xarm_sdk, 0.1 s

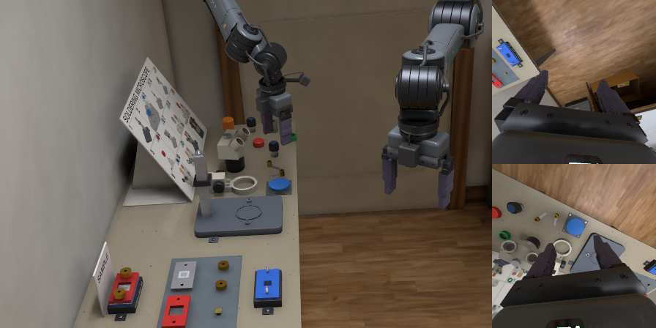R 177 -174 164, -1 0 -100, 35 93 -1, 72. L 479 360 314, 0 0 -100, 0 100 0, 94. Base. Camera 1498 827 1027, -66 -56 -49, -60 79 -10
right.set_servo_cartesian([177.0, -174.0, 164.3, -179.7, -0.3, 159.2])
right.set_gripper_position(651)
left.set_servo_cartesian([479.3, 359.7, 313.7, 180.0, 0.0, 180.0])
left.set_gripper_position(850)
base.move(0.0, 0.0, 0.0)

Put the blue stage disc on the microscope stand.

right.set_servo_cartesian([180.6, -174.5, 117.7, -179.9, 0.0, 163.7])
left.set_servo_cartesian([479.1, 359.6, 313.3, 180.0, 0.0, 180.0])
base.move(0.0, -0.2, 0.0)
